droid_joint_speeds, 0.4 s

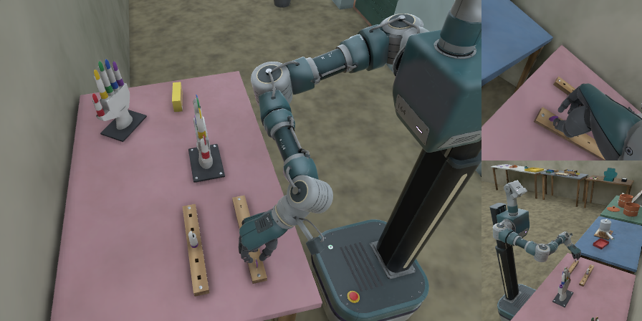R joints 78 3 -95 92 37 -87 96, 531 169 61, 6 1 -100, 100 -4 6, 5, tips 15 32 125, 16 61 125, 7 44 74, -10 41 66, -22 39 60. Torso joints 676. Base. Camera 638 562 856, -14 -65 -74, -97 24 -4

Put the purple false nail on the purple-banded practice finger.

[-0.04, 0.00, -0.04, -0.03, -0.04, 0.05, 0.02, 0.95, 0.000, 0.000, 0.000, 0.000, 0.000, 0.000, 0.000, 0.000, 0.000, 0.000, 0.000, 0.000, 0.000, 0.000, 0.000, 0.000, 0.000, 0.000, 0.000]
